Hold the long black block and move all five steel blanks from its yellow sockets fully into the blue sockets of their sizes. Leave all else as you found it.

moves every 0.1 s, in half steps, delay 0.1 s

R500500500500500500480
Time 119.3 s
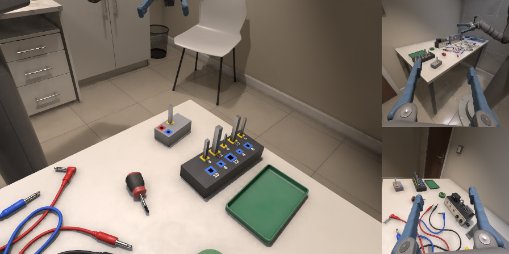C540 R438555291598515511517457411124e302578311 L484561457494520402401514509124e409568539

R508504506500498503500 L506502489502498501500
R520512513501496506500 L516504472508492503500
R543526525503494512500 L531510446515486506500
R565538540505490516500 L547514418522478511500
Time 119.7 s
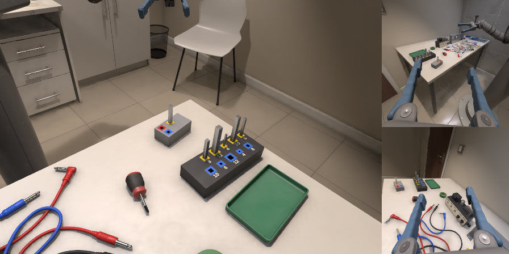C540 R440556293598517512519458411104e302578310 L486562455496522403401512507124e410568538

R583546550506488522500e570492428 L557516398526474512500
R589552555505486524500e585492424 L566518387529470515460
R591552556505486524500e596492427 L567518385530468513460e583496463
R591554556506486525500e602490432 L568518384530468513460e592496452
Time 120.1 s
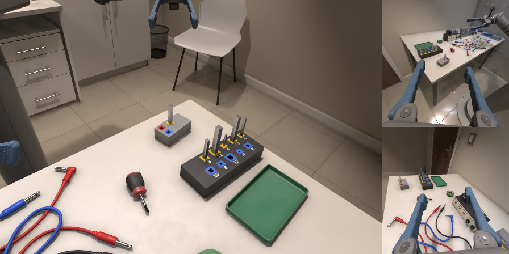C540 R453564301594527520529463412104e312577300 L495565439506536407400504495095e418568535

R591552556505486526500e611492439 L568516384530468513460e600496440
R591552556505484526500e619494449 L568516384530466513460e607492428
R591552556505484526500 L568516384530466513469e611490413
R591552556506484525500 L565516384530466513500
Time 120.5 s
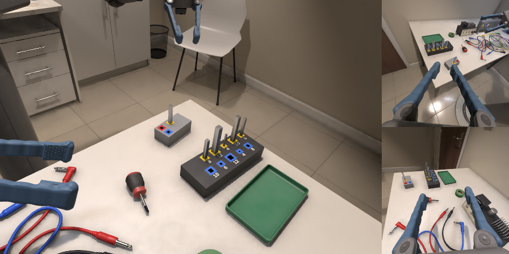C540 R469574311587541529542472414104e334576288 L507568417519554418403498477019e439566523

R592552557506486525500 L567518385530468513500
R592554557506486525500 L567518385530468513500
R589554558506486525500 L567518385532468514500
R588556559506484525500 L565518384532468514500
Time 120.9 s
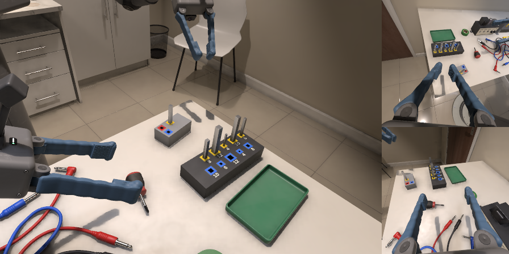C540 R484582320578551537552482417104e355577287 L518572399526569432408495460019e456563504

R585560560506484525500e625508530 L564520383532468514500e593432360
R584564558506484525500 L563526384532468514500e587410362
R575564557505486524500 L558530393530470513500e575400371
R567558551504488521500 L553532407527472511500e559402379
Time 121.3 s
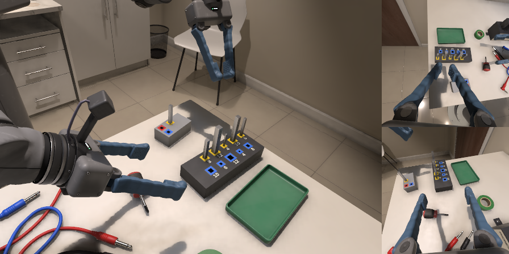C540 R496591328568558545560491421104e370577290 L527575382529580448416496446019e468554487

R551546541502490517500 L544528428522476507500e540418397
R539534532503492512500 L533522447516482505500e525440421
R526524519 L521516466510488503500e514458445
R516516512501498506500 L514510478506492502500e508472463
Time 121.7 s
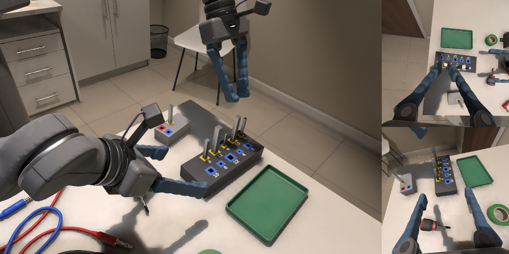C540 R505599334559563550565499424104e384577296 L534580371531587462423499436019e476541470

R510510507 L507506488504496501500e506482479
hold
hold
hold
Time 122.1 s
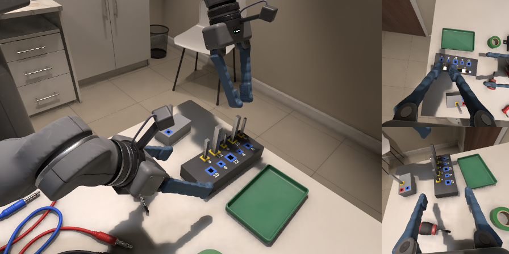C540 R506600336558564550566500425104e387577298 L535581369531588465425500434019e477537465

R502502501
R508510506 L501504498
R516522512 L501506498
R529542522 L501512498
R537554531 L501516498
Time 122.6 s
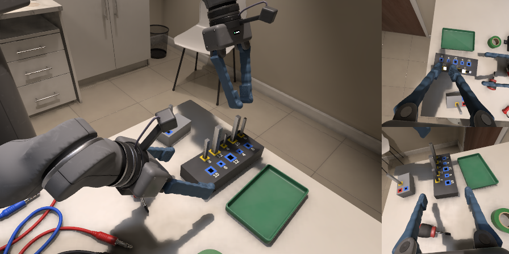C540 R508602337558564550566500425104e388577299 L535581368531588465425500434019e477537465

R535554529 L498520499
R529544525 L498520499
R520530517 L500518500
R513520510500500500460 L500514500
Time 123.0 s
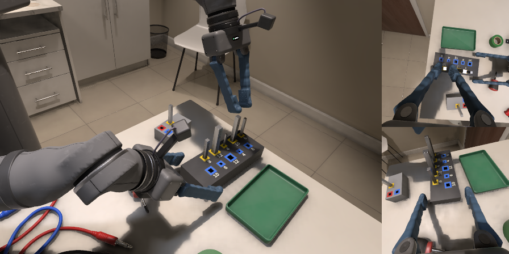C540 R513610341557564550566500425104e392579305 L535584368531588465425500434019e477538465

R508510506500500500460
R503504502500500500460 L500506500
hold
R500500500500500500460
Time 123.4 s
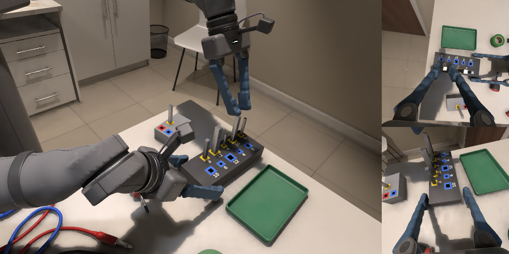C540 R514612342558564551566500425083e394579306 L535586368531588465425500434019e476539465

R500500500500500500490
R500500500500500500490
R500500500500500500490
hold
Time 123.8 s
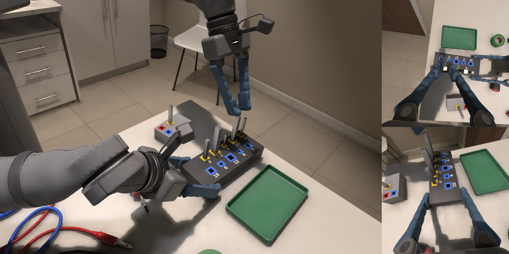C540 R514612342558564551566500425080e394579306 L535586368531588465425500434019e476539465

hold
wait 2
L501506498
L501516498
L500530497
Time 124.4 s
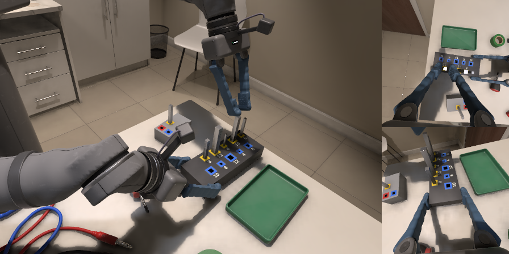C540 R514612342558564551566500425080e394579306 L535586368531588465425500434019e476539465

L498538499e496512502
L500536500e498506503
L502528501e499500504
L502520501e500500503
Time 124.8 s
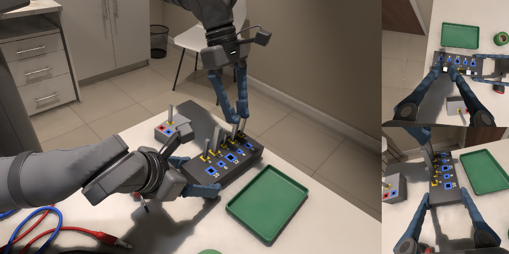C540 R514612342557564551566500425080e394579306 L535592368531588465425500434019e476541464

L500512500
hold
L500504500
hold
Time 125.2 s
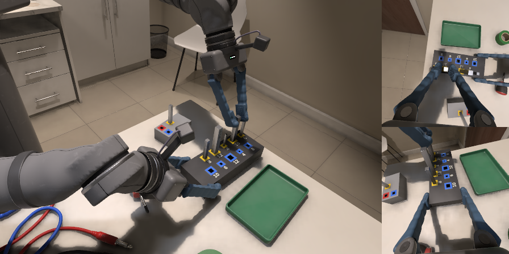C540 R514612342557564551566500425080e394579306 L535594368531588465425500434019e476541465

L500502500500498500481
hold
hold
hold
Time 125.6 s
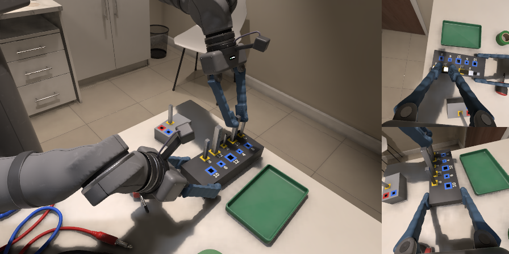C540 R514612342557564551566500425080e394579306 L535594368531588465425500434011e476541465

hold
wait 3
L500492500
L500482500
L500468500
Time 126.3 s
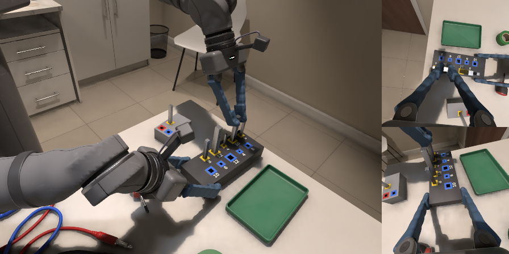C540 R514612342557564551566500425080e394579306 L535593368531588465425500434009e476541465

L500454500
L500436500
L500424500
L500426500
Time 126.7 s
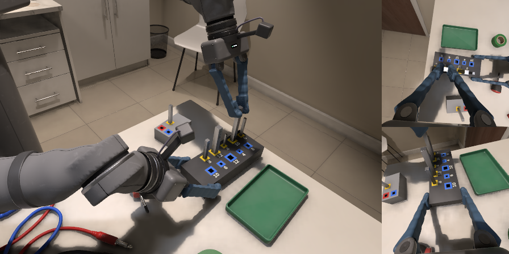C540 R514612342557564551566500425080e394579306 L535584368531588465425500434009e477536465

L500444500
L500466500
hold
hold
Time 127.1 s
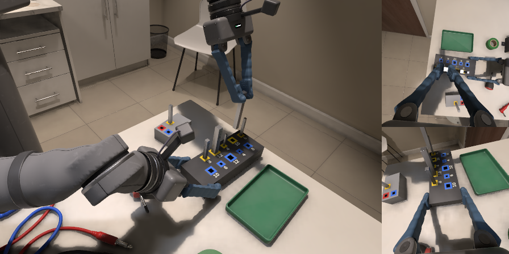C540 R514612342557564551566500425080e394579306 L535577368531588465425500434009e478532465

hold
hold
L493500492497500500500
L487500480493500500500
L475500463489500502500
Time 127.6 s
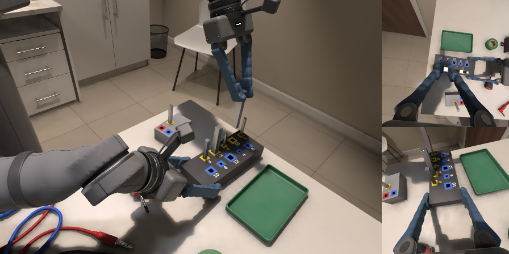C540 R514612342557564551566500425080e394579306 L535577367531588464425500434009e478532465

L466500452484500501500
L461498443482502501500
L457500440480502500500
L459500439479500502500
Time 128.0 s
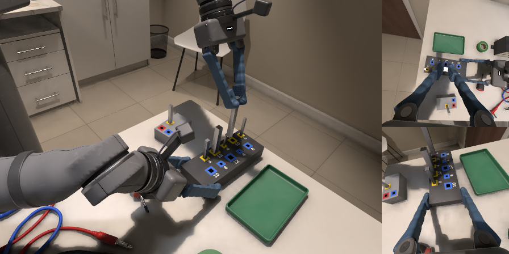C540 R514612342557564551566500425080e394579306 L529577360531585457425494434009e478535464

L457502440480500503500
L458508443482500501500
L463518447484500501500
L475538463487500500500
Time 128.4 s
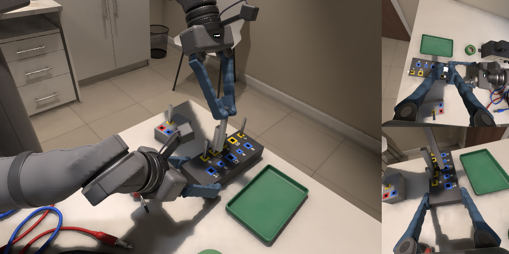C540 R514612342557564551566500425080e394579306 L523578350530580448425486435009e476540461

L487550480
L495552494
L498542499e487530498
L498528499
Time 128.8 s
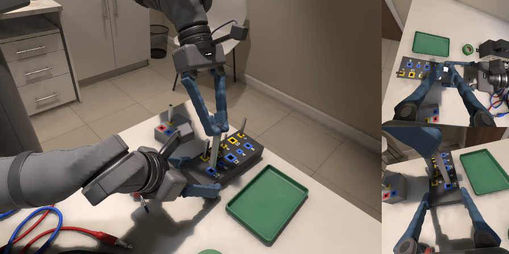C540 R514612342557564551566500425080e394579306 L520586347530578445425483436009e473548460

L500518500
L500510500
hold
hold
